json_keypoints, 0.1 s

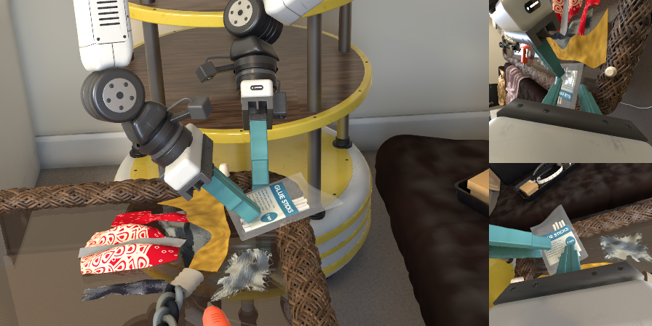R 636 0 26, 2 67 -74, 100 -3 0, 0. L 574 20 37, 69 -2 -72, -72 2 -69, 40. Camera 1622 -21 681, -86 2 -50, 4 100 -4
{"right": {"points": [634.1, -80.6, 115.5, 626.4, -0.1, 26.3, 646.3, -0.7, 26.2]}, "left": {"points": [491.3, 22.8, 123.9, 552.8, 20.8, 16.6, 596.0, 19.7, 58.1]}}

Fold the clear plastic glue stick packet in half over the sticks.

{"right": {"points": [633.4, -80.0, 113.8, 625.6, 0.4, 24.6, 645.5, -0.2, 24.4]}, "left": {"points": [494.0, 22.9, 134.0, 555.5, 21.3, 26.7, 598.7, 20.6, 68.2]}}
